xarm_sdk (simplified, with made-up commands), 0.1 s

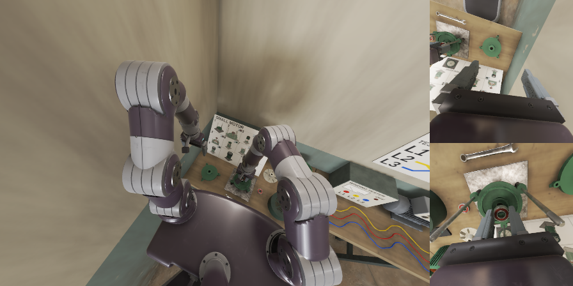R 367 -9 105, 0 0 -100, 9 100 0, 33. L 321 262 332, 0 0 -100, 0 100 0, 94. Base. Camera 8 29 942, 52 21 -83, 38 -92 0
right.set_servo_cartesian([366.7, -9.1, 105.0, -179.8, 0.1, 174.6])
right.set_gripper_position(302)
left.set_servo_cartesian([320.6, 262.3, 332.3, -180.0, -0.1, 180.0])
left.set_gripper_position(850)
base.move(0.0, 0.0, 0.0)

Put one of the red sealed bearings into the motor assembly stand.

right.set_servo_cartesian([365.2, -10.3, 100.3, -179.8, 0.2, 174.6])
right.set_gripper_position(200)
left.set_servo_cartesian([320.6, 262.4, 332.3, -180.0, -0.1, 180.0])
base.move(-0.1, -0.1, 0.0)
